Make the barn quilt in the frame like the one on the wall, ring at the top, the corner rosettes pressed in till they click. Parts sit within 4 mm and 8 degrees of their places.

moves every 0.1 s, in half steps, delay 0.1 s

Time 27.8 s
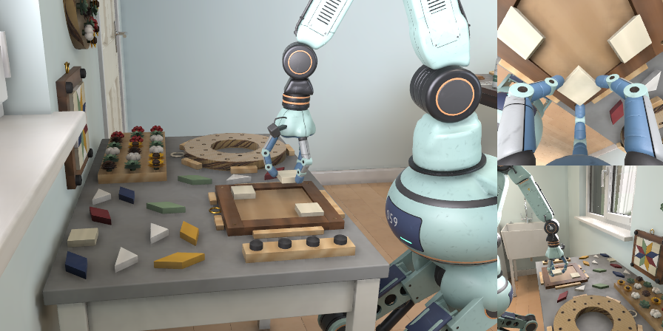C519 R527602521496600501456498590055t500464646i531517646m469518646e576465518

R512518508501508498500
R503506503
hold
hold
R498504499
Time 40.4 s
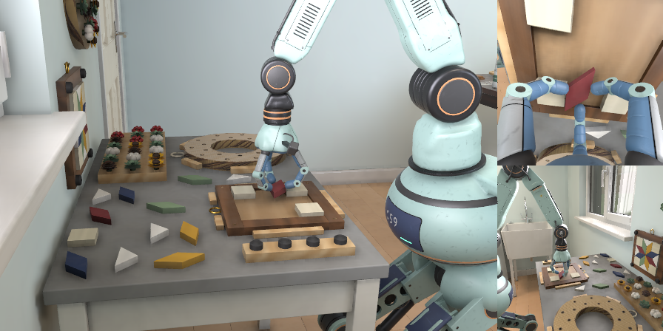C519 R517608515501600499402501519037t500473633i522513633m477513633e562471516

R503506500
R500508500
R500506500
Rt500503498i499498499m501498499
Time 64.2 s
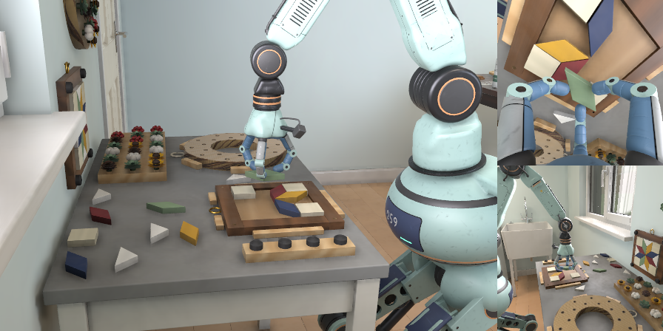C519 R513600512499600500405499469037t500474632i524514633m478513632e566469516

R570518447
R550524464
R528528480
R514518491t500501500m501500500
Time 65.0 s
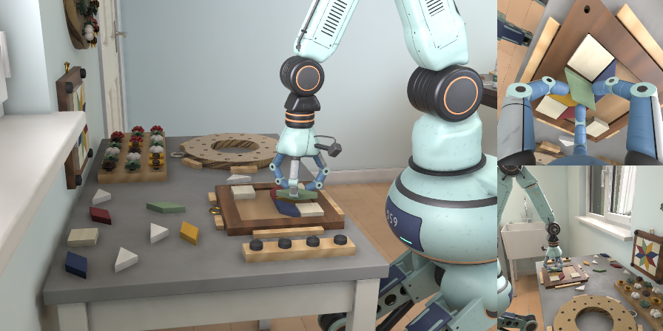C519 R528606502500600500405500469037t500473632i524513632m478513632e570468513

R500508500495502503500
R500512500492506506500
R499512502493504505500
R500512500
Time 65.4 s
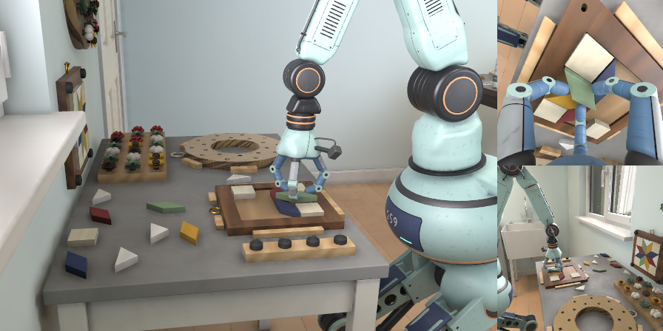C519 R527608502497600496404496472037t500473632i524513632m478513632e569468513

R500510500
R500506500
R500504500
R500504500
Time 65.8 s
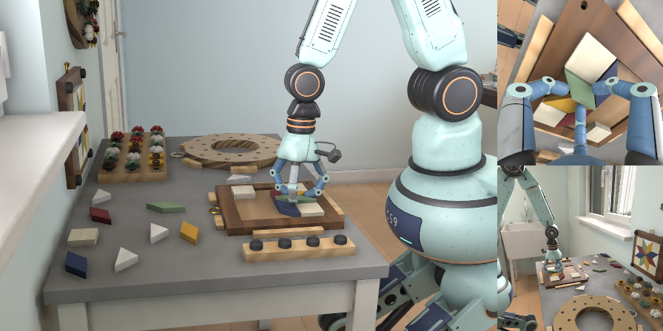C519 R527610502497600495404496472037t500473632i524513632m478513632e567469513

hold
Rt500501500i497499499m501500500
Rt500501500i499500500m501500500
Rt500499500i501501500m499501500
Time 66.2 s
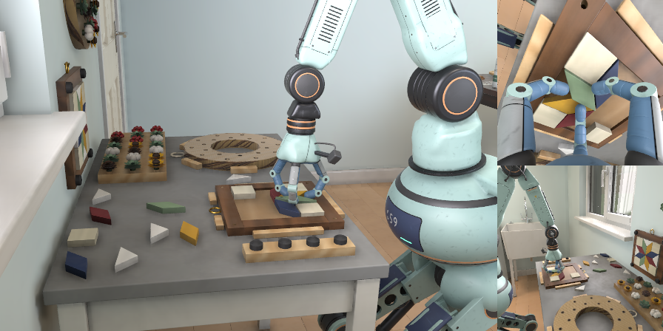C519 R527610502497600495404496472037t500474633i524514632m478513632e567469513

Rt500497500i503501500m498501500
hold
Ri501501500m497501500
Rt500499500
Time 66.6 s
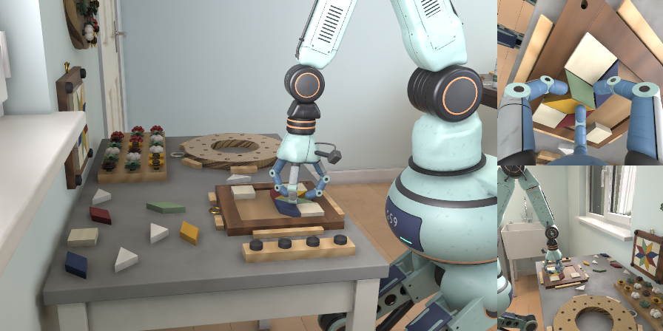C519 R527610502497600495404496472043t500471633i526515632m475515632e567469513

hold
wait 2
R500492500
R500482500
R500474500503500500500
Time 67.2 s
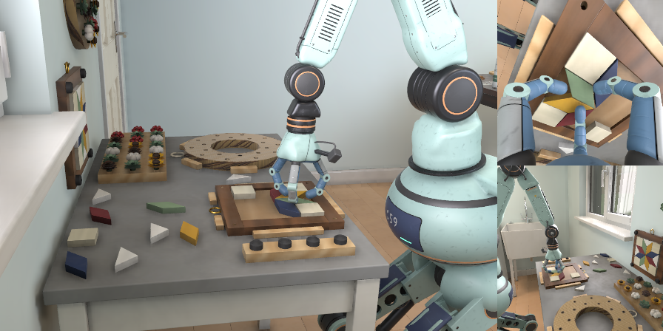C519 R527608502497600495404496472043t500471633i526515632m475515632e569468513

R500470500505500497500
R498474499507500495500
R498478499505500497500
R498488499503500497500
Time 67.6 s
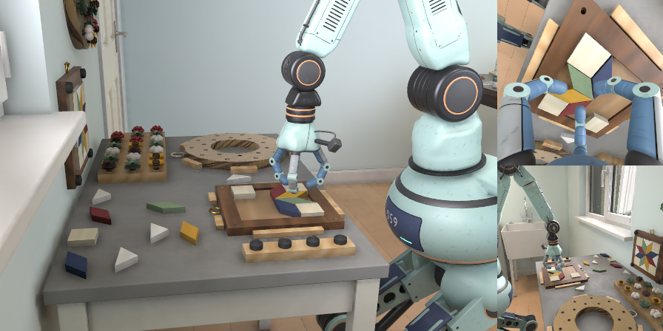C519 R527603502499600499404499472043t500471633i526515632m475515632e572467514

R500496500
hold
hold
B503497500
B513491500
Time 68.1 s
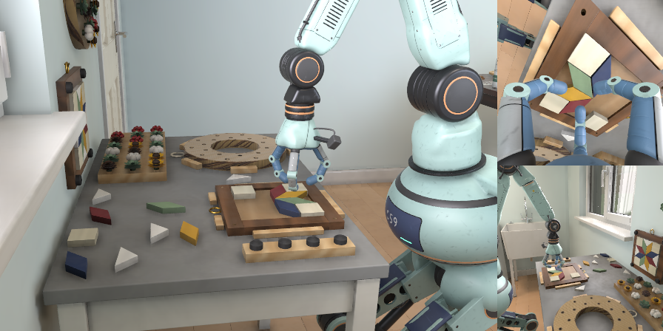C519 R527602502500600500404500472043t500471633i526515632m475515632e573466514

B526483500
B535477500
B536476500
B529481500
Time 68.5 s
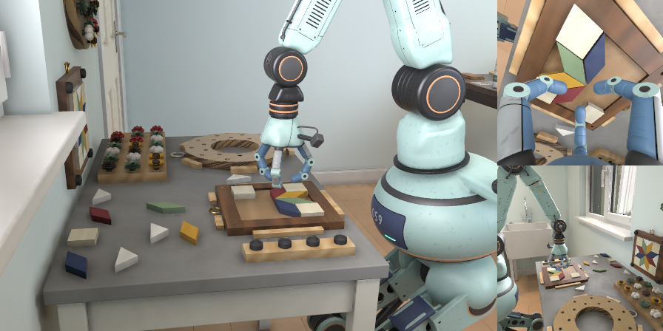C519 R514602506500600500404500472043t500471633i526515632m475515632e558466519

B516489500
hold
hold
hold
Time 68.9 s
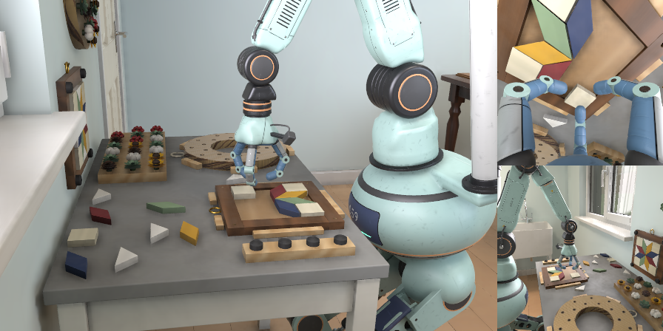C519 R506602508500600500404500472043t500471633i526515632m475515632e553466520

hold
hold
hold
hold
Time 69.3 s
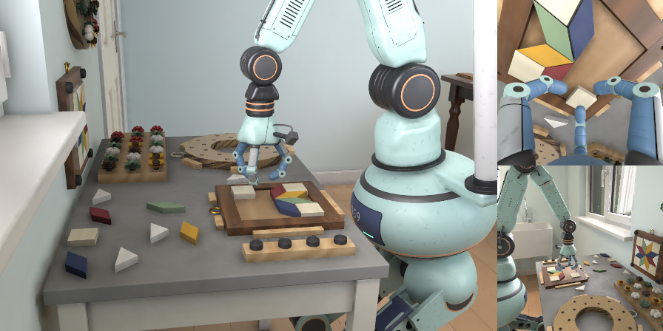C519 R507602508500600500404500472043t500471633i526515632m475515632e553466520

Rt500503502i499500502m500500502
Rt500516507i497499510m502498510
Rt500535508i492498519m507495519
Rt500550501i490498520m508495520
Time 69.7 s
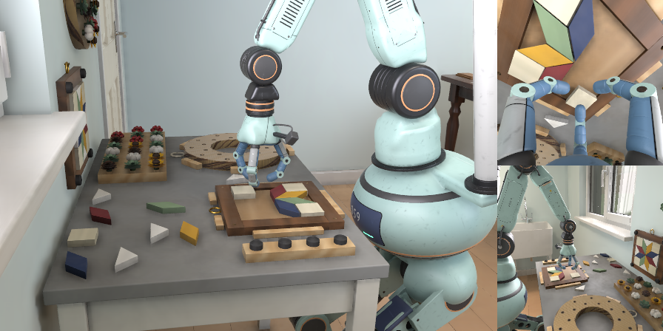C519 R507602508500600500404500472033t500485640i525515642m475514642e553466520

Rt500546492i489498513m509494513
Ri491497504
Rt500518489i494498500
Rt500504497i497498499m503498499
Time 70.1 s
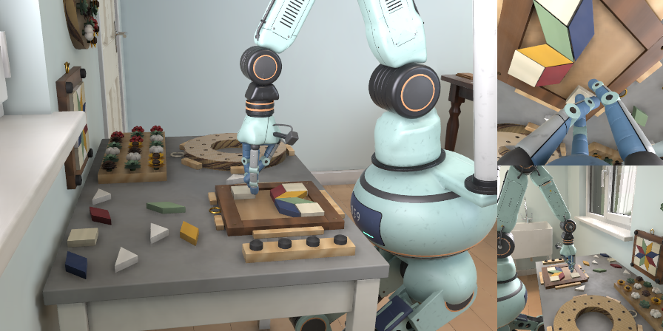C519 R507602508500600500404500472031t500530632i515513655m483509656e553466520

Rt500495503i491493490m508496491
Rt500482511i494493476m505498476
Rt500472515i501497461m500501460
Rt500478511i511503462m496503461
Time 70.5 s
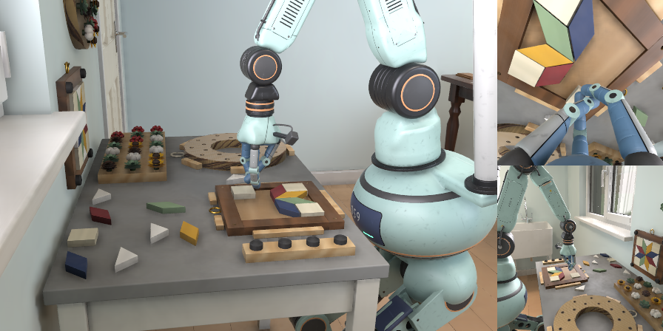C519 R507602508500600500404500472012t500522637i508504636m491504635e553466520

Rt500483508i507505476m493505474
Rt500488506i501503485m499504489
Rt500492503i502502495m497502496
Rt500494502m498501498
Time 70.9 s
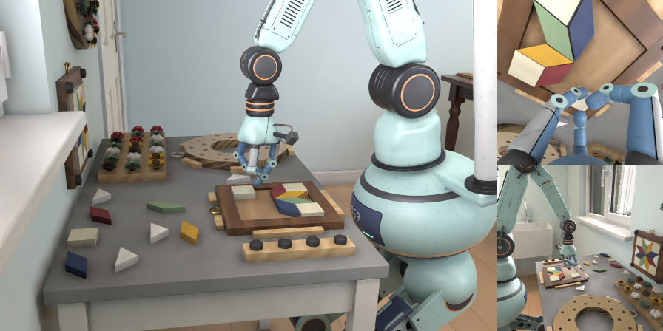C519 R507602508500600500404500472011t500505645i515509610m485509611e553466520

R500496500
R500488500
R494484498502492501500
R485488492502478504500
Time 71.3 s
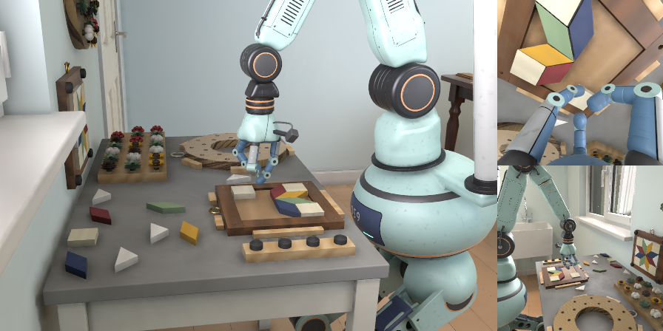C519 R507600508499600500405500469010t500500647i517510608m484509608e555466521

R478494486502468507500
R470496482503466508500
R462498480506466508500
R454498476506466508500
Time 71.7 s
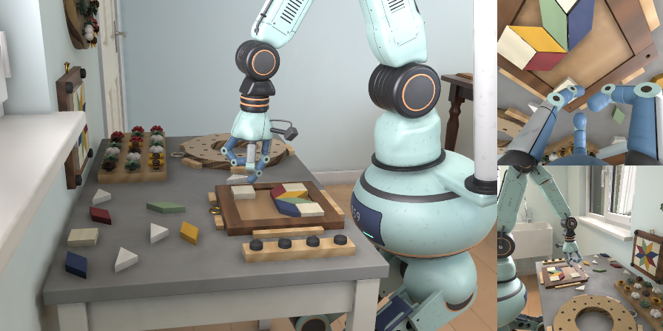C519 R502599505495600502414496450010t500500647i517510608m484509608e554466520

R451498473505466507500
R451500473505466507500
R451500473506466508500
R451500473508464507500
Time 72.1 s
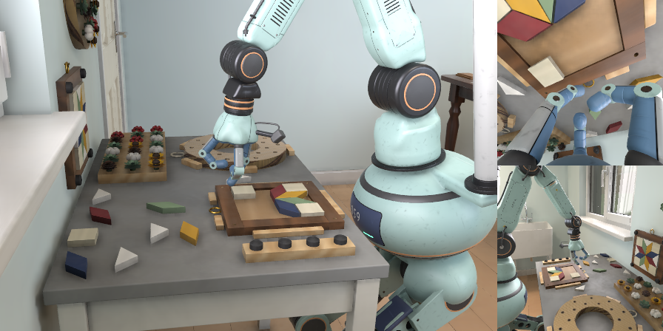C519 R489598499488599505432495426010t500500647i517510608m484509608e548469516

R451500473508466507500
R451500473508468507500
R451500473508466507500
R453500475509466508500
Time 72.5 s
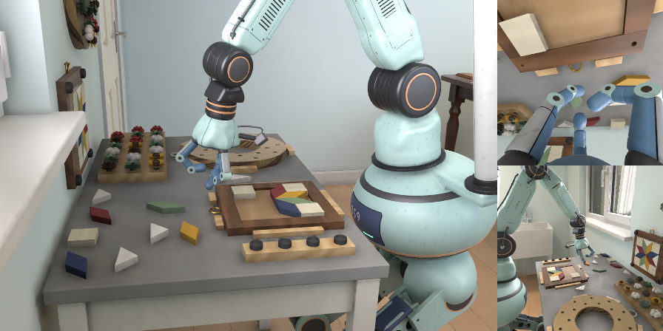C519 R479598493482598507454498411010t500500647i517510608m484509608e543472513

R451500473510466506500
R450500472510466506500
R451500473510468506500
R453500475510468506500
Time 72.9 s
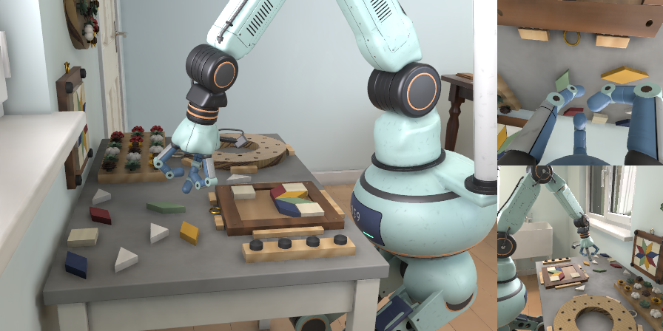C519 R468598487476597509478504403010t500500647i517510608m484509608e538476509

R453500475512468505500
R450500475512468505500
R449500474512466505500
R451500473512466505500
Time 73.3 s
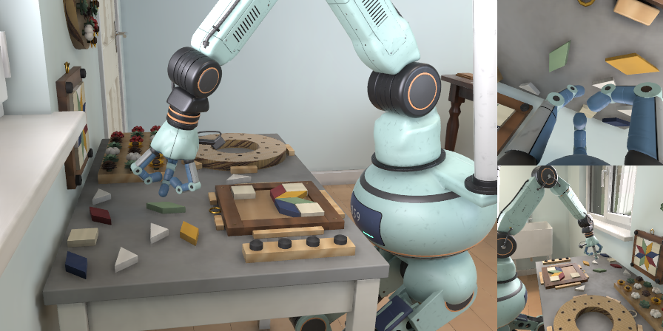C519 R458598482471595511499511401010t500500647i517510608m484509608e534480506

R451500473514468505500
R451500473514468505500
R451502473514468505500
R451502473514468505500
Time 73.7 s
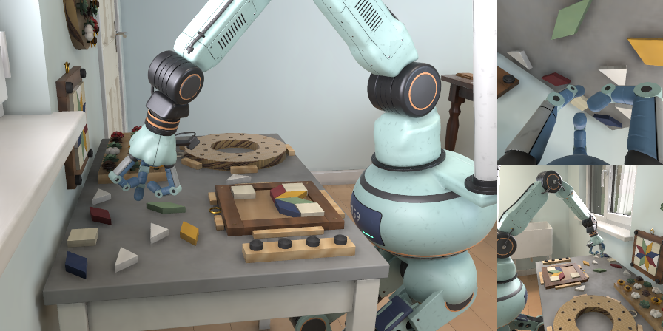C519 R446598475464592513526523406010t500500647i517510608m484509608e528487501

R451500473514468505500
R451502473516468503500
R451504473516470503500
R450506472517468505500
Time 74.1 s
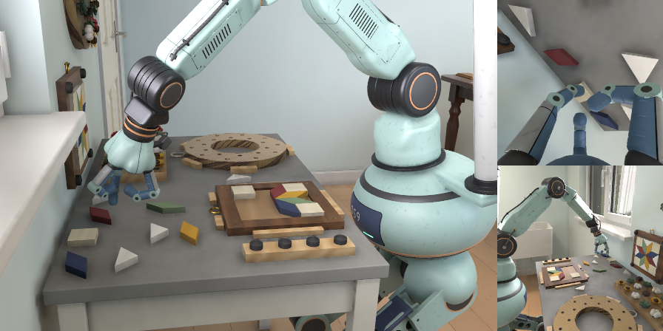C519 R436599470460590515544533417010t500500647i517510608m484509608e524492498

R457508476517470505500
R467512477519470503500
R476516479519470503500
R479518482519470503500
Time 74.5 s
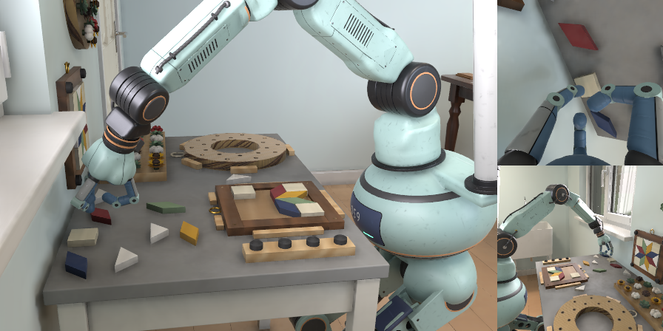C519 R427601464453587518563546437010t500500647i517510608m484509608e519501493

R475522486519470503500
R468526488520470502500
R467524489520470502500
R478520494521472503500
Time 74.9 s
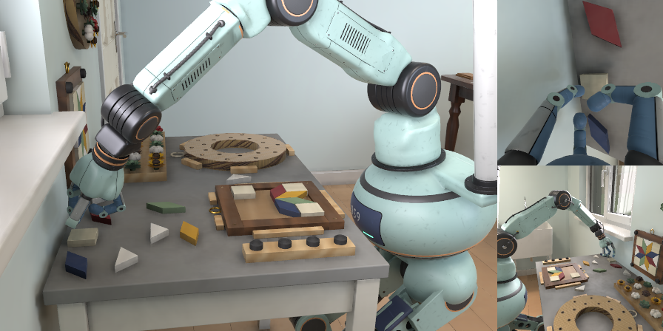C519 R421606462448584519574555461010t500500647i517510608m484509608e515508490

R490512496516478503500
R497506497
R500502500
R500500500500500500500
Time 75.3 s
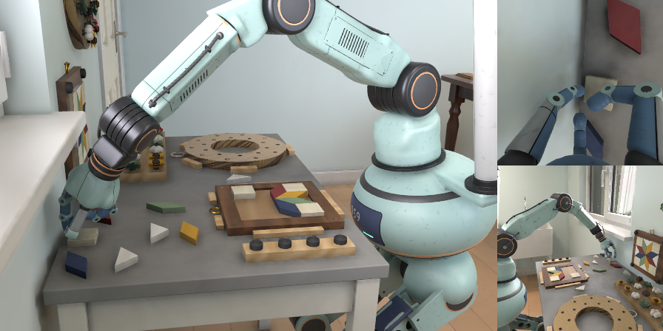C519 R419608461445581520576558472010t500500647i517510608m484509608e515510489

hold
hold
R490506499
R479512497
R483516498
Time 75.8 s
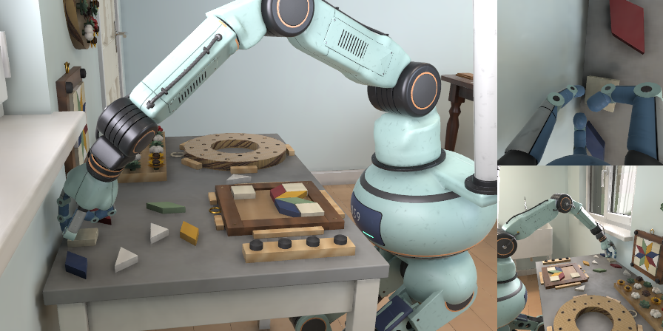C519 R418609461446581520577558472010t500500647i517510608m484509608e514511488

R494518500
R500514500
R503508500
R514502502
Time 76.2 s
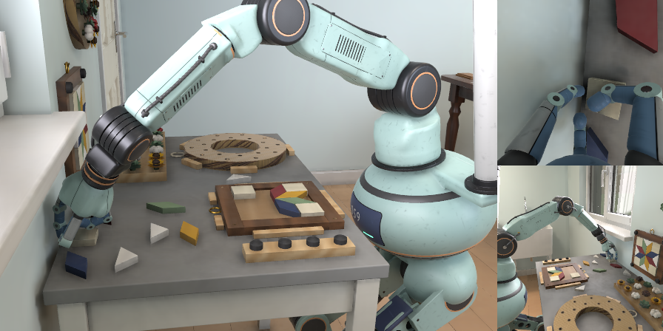C519 R416612461445581520576558472010t500500647i517510608m484509608e513515488

R526500504
R530498505
R532500506
R533500505
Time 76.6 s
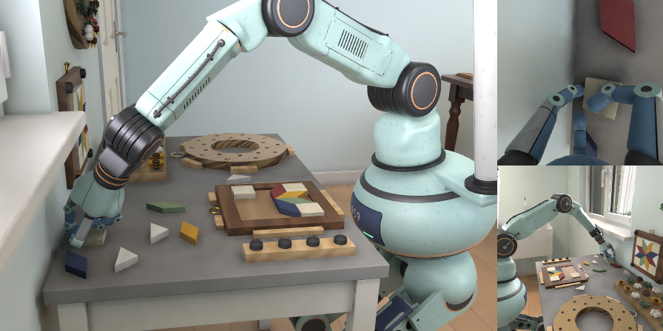C519 R423612462445581520576558472010t500500647i517510608m484509608e515509488

R531500504
R530500505
R530502505
R519500503
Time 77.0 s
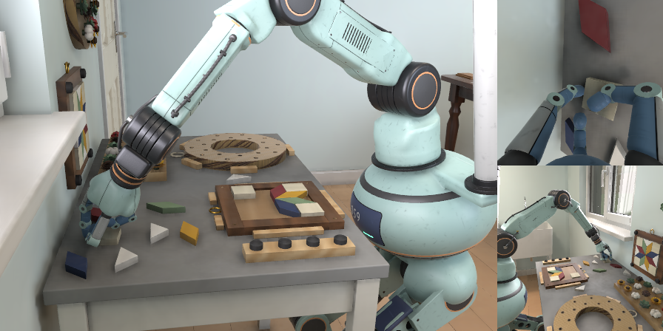C519 R429612463445581520576558472010t500500647i517510608m484509608e518505489

hold
hold
R500492500
R499482504
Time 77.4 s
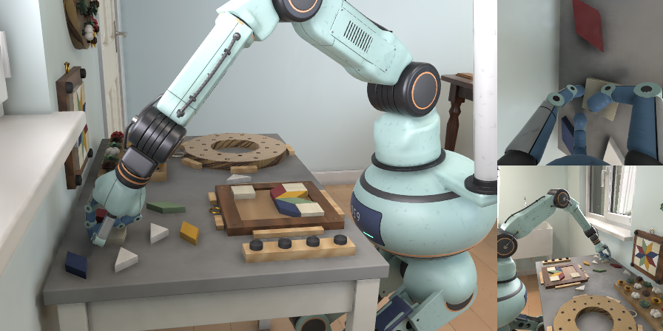C519 R430611463445581520576558472010t500500647i517510608m484509608e518504489

R494478516500500497500
R487478533498500493500
R480484557497500492500
R474492573497500492500
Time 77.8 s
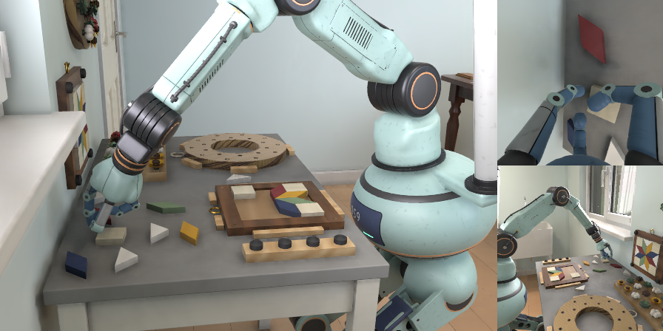C519 R428607470449584519579555471010t500500647i517510608m484509608e518501494

R474498573498500493500
R476502564498500493500
R482504551497500492500
R488506535497500495500
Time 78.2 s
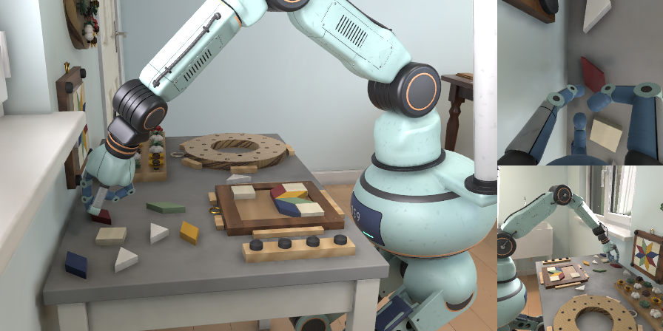C519 R423607484454587517582549470010t500500647i517510608m484509608e515500501

R493504517498500496500
hold
hold
hold
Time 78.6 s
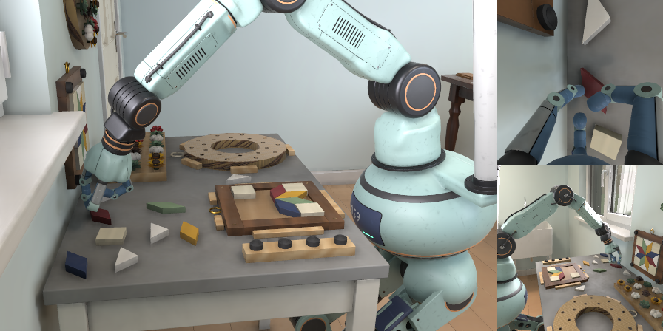C519 R422608487455588516583548470010t500500647i517510608m484509608e514501503

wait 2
R490506494
R481512491
R485516492
R496518499
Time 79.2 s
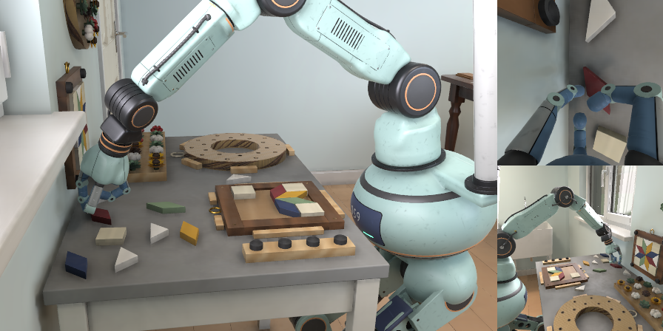C519 R419610485455588516583547470010t500500647i517510608m484509608e512504502

R500512500
R502508501
R510504504
R520500507
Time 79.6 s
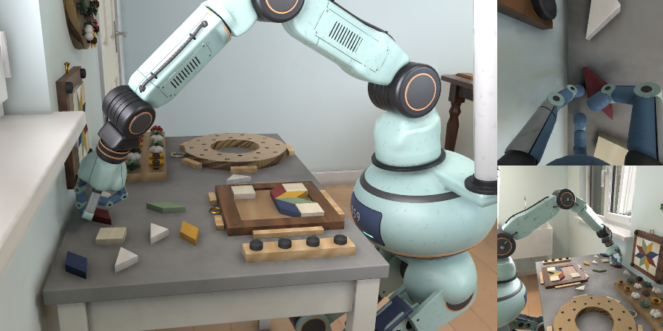C519 R419612485455588516583548470010t500500647i517510608m484509608e512505501

R522498508
R522500508
R523502510
R522500508
